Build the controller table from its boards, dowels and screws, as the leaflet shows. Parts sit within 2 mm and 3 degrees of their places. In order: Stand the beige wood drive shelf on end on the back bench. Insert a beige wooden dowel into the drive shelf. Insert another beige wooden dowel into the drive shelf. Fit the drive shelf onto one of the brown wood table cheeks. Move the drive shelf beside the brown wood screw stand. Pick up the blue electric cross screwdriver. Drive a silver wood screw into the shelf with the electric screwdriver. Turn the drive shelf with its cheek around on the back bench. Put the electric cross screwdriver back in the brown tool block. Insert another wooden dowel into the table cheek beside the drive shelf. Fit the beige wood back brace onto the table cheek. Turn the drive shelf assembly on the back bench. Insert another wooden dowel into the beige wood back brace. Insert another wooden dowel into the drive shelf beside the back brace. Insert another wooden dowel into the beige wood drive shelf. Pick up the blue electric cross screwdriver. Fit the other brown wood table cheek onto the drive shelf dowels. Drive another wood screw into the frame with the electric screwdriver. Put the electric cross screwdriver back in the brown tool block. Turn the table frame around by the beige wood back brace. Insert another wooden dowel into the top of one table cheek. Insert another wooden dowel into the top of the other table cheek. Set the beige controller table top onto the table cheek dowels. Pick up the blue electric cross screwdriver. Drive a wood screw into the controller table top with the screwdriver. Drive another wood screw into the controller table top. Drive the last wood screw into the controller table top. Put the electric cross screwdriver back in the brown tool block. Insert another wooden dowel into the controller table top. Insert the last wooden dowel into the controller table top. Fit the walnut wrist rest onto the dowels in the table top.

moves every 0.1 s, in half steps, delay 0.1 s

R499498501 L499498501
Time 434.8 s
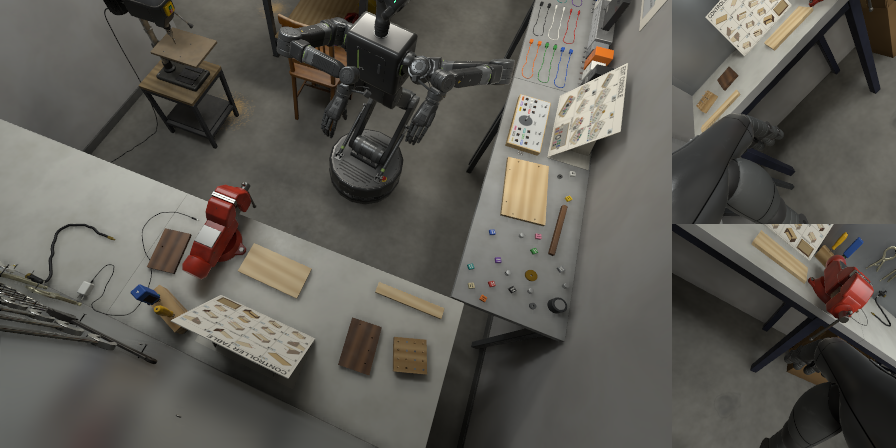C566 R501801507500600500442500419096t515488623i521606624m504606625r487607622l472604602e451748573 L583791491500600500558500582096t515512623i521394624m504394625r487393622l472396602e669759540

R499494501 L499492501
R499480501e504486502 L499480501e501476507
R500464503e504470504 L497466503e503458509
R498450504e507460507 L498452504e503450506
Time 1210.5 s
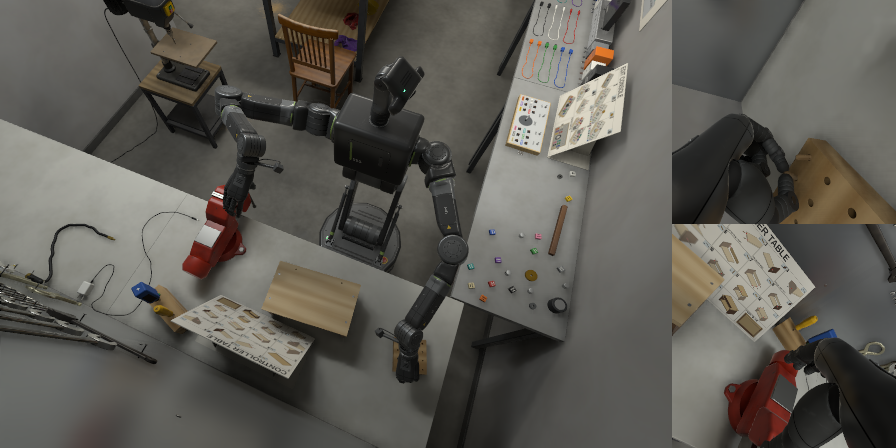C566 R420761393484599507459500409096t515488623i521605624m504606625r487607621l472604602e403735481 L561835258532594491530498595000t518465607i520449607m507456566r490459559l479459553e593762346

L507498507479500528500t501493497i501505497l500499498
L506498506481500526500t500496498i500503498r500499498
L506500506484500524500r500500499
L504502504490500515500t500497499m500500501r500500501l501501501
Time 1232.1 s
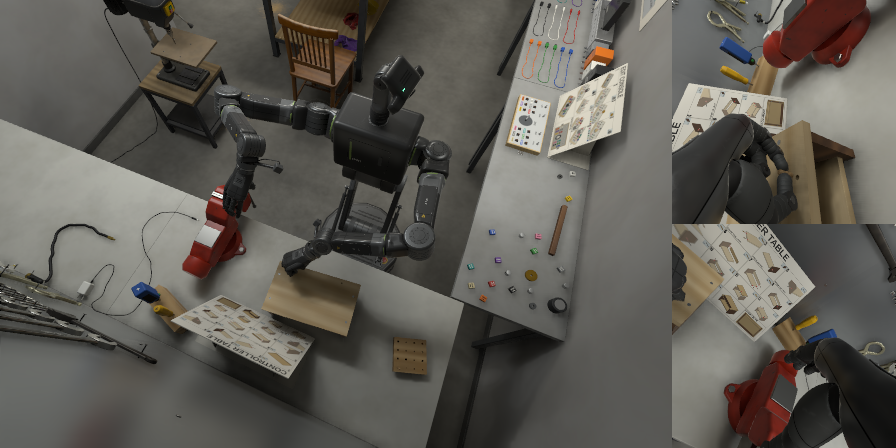C566 R419761393484599507459500409096t515488623i521605624m504606625r487607621l472604602e403734480 L459807345493596474600508505000t517464606i519447608m507456567r490458559l478459554e563746348

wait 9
L506502503501500504500i501504498
L508508503503500506500t501496498m500500499l500500499
L506510500i501505497m500500498r500499499
L501506499t501495498r500499498l500499498
L500506500m500499498
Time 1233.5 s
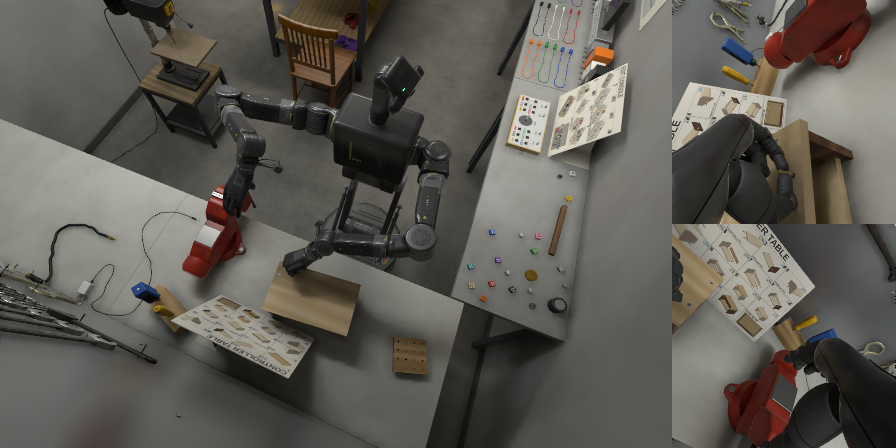C566 R419761393484599507459500409096t515488623i521605624m504606625r487607621l472604602e403734480 L460809345491596475599511505000t517464606i519448608m507456566r490458559l478459553e565748348

L501506501
L504504502
Lr500500499
Li501504498
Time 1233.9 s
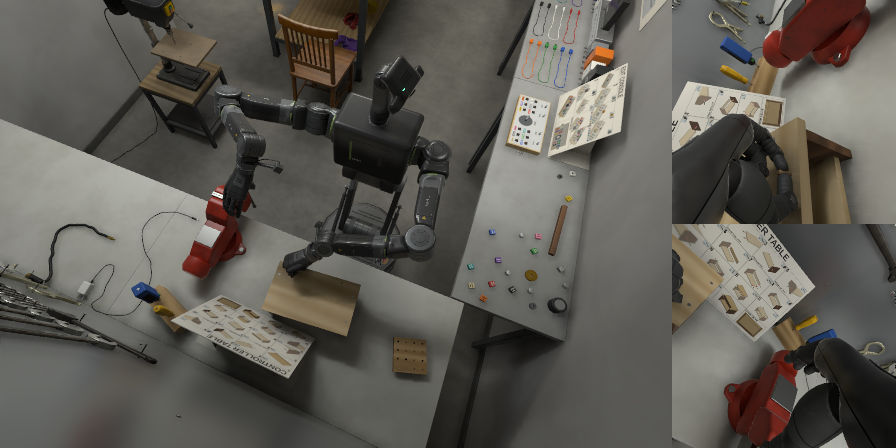C566 R419761394484599507459500409096t515488623i521605624m504606625r487607621l472604602e403734480 L459810345491596475599511505000t517464606i519448608m507455564r490457557l478458552e564749348

Lt501494498i501505498m500500499l501500499
Lt501493497i501506497r500499499
Li501507496l500500499
Lt502492496i502508495
Lt502491496i502509495
Lt502491495i500509494
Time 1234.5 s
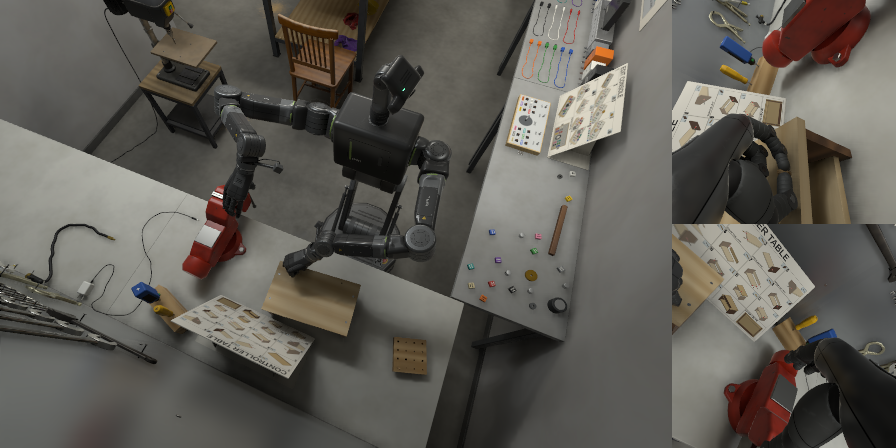C566 R419761393484599507459500409096t515488623i521605624m504606625r487607621l472604602e403734480 L460810345491596475599511505000t517463606i523448608m507455563r490457556l478458551e564749348

Lt502493496i498507495
Lt502493497i501507495
Lt501496499i500505497
Lt501495498i499506496
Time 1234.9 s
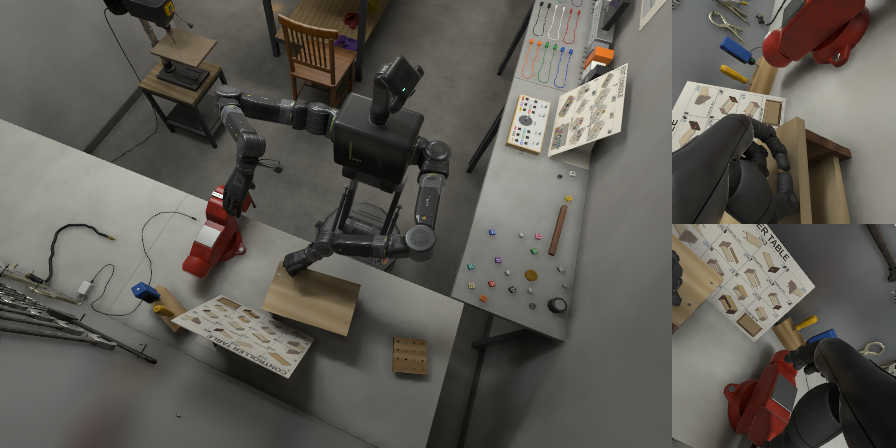C566 R419761393484599507459500409096t515488623i521605624m504606625r487607621l472604602e403734480 L460810345491596475599511505000t517463606i521447608m507455563r490457556l478458551e565749348

Lt502493497i501507495
Lt502489494i502510493
L503496500t502488494i502512492
hold
